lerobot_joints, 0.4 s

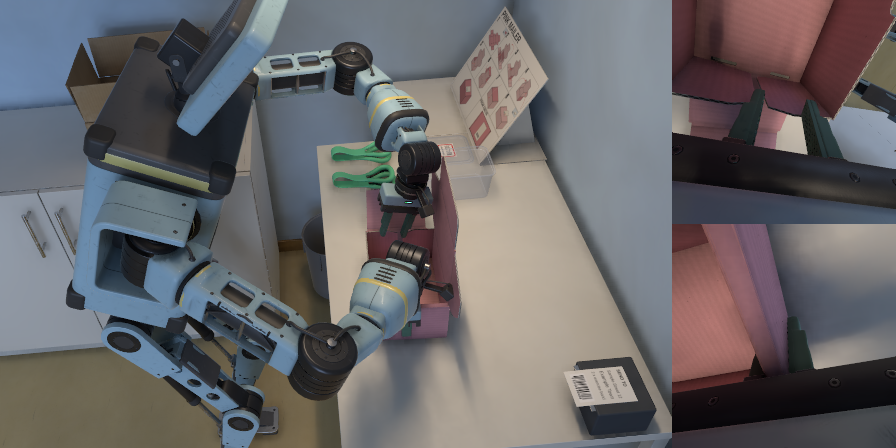R joints 92 30 -89 96 70 -82 63, 482 -126 37, 1 0 -100, 7 -100 0, 9. L joints 108 26 -100 91 101 -81 -17, 459 100 107, -25 -6 -97, -95 -17 26, 40. Torso joints 439. Base. Camera 429 -1000 1172, -7 72 -69, 100 4 -5
{"right_j1.pos": 91.9, "right_j2.pos": 30.2, "right_j3.pos": -89.3, "right_j4.pos": 95.8, "right_j5.pos": 70.4, "right_j6.pos": -81.8, "right_j7.pos": 63.1, "right_grip.pos": 9, "left_j1.pos": 108.4, "left_j2.pos": 26.4, "left_j3.pos": -100.2, "left_j4.pos": 91.2, "left_j5.pos": 100.6, "left_j6.pos": -81.3, "left_j7.pos": -16.6, "left_grip.pos": 36, "t1.pos": 438.7, "forward.pos": 0.0, "left.pos": 0.0, "turn_left.pos": 0.0}

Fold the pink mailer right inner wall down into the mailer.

{"right_j1.pos": 90.1, "right_j2.pos": 29.7, "right_j3.pos": -89.8, "right_j4.pos": 93.4, "right_j5.pos": 69.4, "right_j6.pos": -79.5, "right_j7.pos": 61.4, "right_grip.pos": 7, "left_j1.pos": 107.4, "left_j2.pos": 26.3, "left_j3.pos": -100.9, "left_j4.pos": 91.2, "left_j5.pos": 99.5, "left_j6.pos": -80.2, "left_j7.pos": -16.6, "left_grip.pos": 37, "t1.pos": 437.1, "forward.pos": 0.0, "left.pos": 0.1, "turn_left.pos": 0.0}
